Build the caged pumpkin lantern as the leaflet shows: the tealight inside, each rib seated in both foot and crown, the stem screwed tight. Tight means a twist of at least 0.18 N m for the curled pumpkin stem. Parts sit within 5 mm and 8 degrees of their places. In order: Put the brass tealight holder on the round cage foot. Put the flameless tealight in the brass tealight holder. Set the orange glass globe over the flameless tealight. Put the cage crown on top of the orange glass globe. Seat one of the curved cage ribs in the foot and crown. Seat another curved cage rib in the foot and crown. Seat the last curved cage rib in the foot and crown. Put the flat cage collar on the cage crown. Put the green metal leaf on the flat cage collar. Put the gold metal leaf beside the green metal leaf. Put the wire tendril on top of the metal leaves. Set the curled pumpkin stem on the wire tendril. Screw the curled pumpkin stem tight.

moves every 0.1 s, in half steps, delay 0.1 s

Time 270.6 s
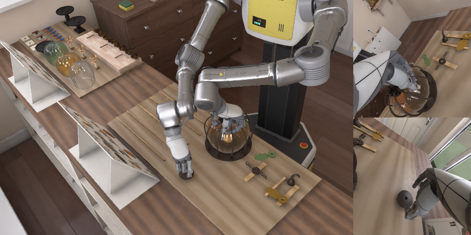C543 R483763461499600497529497404041t513512630i516590631m507547580r489543571e495712571 L529738480490599508405493470000t518457622i520441623m507453569r489460565e591663477

hold
hold
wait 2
R501504504
R500512503
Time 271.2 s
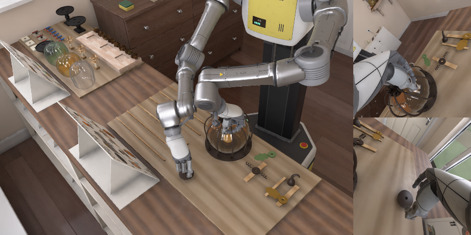C543 R483763461499600497529497404040t513512630i516590631m507547580r489543571e495712571 L529738480490599508405493470000t518457622i520441623m507453569r489460565e591663477

R501522502 L500498503
R503530503
R503528503500498500500
R501522504
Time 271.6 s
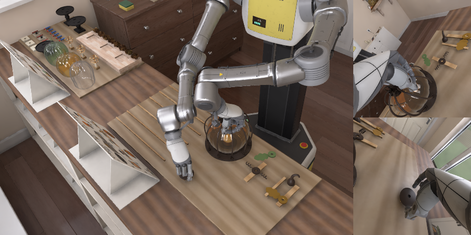C543 R483769461499600497530497405040t513512630i516590631m507547580r489543571e497712570 L529738480490599508405493470000t518457622i520441623m507453569r489460565e591663477

R500510503500500500500
R501502504
hold
Rt500499500
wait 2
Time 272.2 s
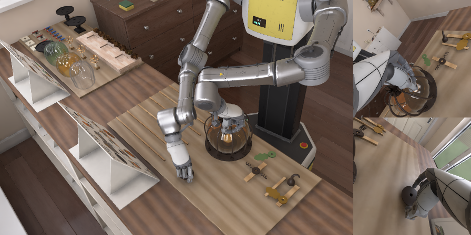C543 R483771461499600497530498405040t513512629i516590631m507547580r489543571e498711569 L529738480490599508405493470000t518457622i520441623m507453569r489460565e591663477

R503502503 L501500502
L501502502
R503504503499498498500 L501506502
L501510502501500502500
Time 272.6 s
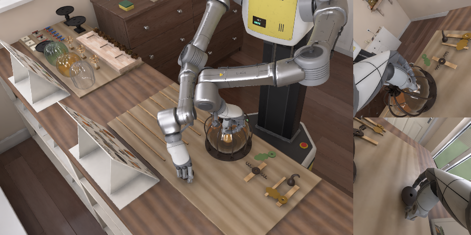C543 R483771461499600497530498405041t513511629i516590631m507547580r489543571e498711569 L529738480490599508405493470000t518457622i520441623m507453569r489460565e591664477

L501512502
R501504504497500500500 L500512500
L500508500
L501504502
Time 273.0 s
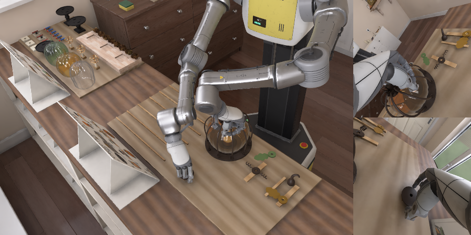C543 R483771461499600497531498405041t513511629i516590631m507547580r489543571e498711568 L529741480490599509405493470000t518457622i520441623m507453569r489460565e591665477

hold
hold
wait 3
L498500501
hold
